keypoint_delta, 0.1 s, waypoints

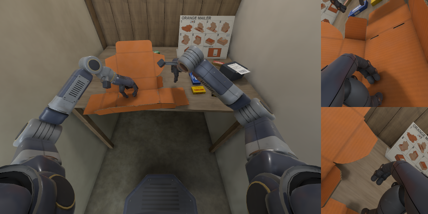R 80 351 531, -2 97 26, -5 -26 96, 58, tips 15 10 124, 23 83 125, 7 83 125, -10 40 66, -21 39 59. L -173 427 447, 0 100 1, -87 0 -49, 23, tips 13 -28 123, 23 -66 124, 6 -67 125, -9 -41 64, -21 -40 58. Base. Head 0 50. Camera 444, 0 76 64, 100 0 0

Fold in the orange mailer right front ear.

R493538536497498515489495504t500500500m499499500r500500500l501500499 L499511500499499495506499501t502502501i501499501m500499501r500500500l499500499 B500500500 E503498
